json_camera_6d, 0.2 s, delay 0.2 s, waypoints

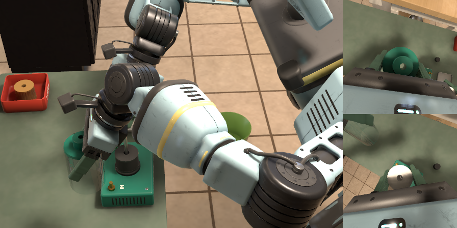R -113 2 1137, -40 87 28, -68 -49 55, 53. L -175 85 999, -53 65 54, -6 -67 74, 68. Base. Camera 1786, 0 -74 -67
{"right": {"position": [-0.113, 0.002, 1.137], "rotation": [-0.615, -0.026, -0.788, -0.679, -0.490, 0.546], "gripper": 0.053}, "left": {"position": [-0.175, 0.085, 0.999], "rotation": [-0.845, -0.365, -0.391, -0.056, -0.666, 0.744], "gripper": 0.068}, "base": [0.000, 0.000, 0.000]}

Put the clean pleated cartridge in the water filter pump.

{"right": {"position": [-0.113, 0.008, 1.144], "rotation": [-0.618, -0.031, -0.785, -0.674, -0.492, 0.551], "gripper": 0.048}, "left": {"position": [-0.175, 0.085, 0.999], "rotation": [-0.845, -0.365, -0.391, -0.056, -0.666, 0.744], "gripper": 0.063}, "base": [0.000, 0.000, 0.000]}
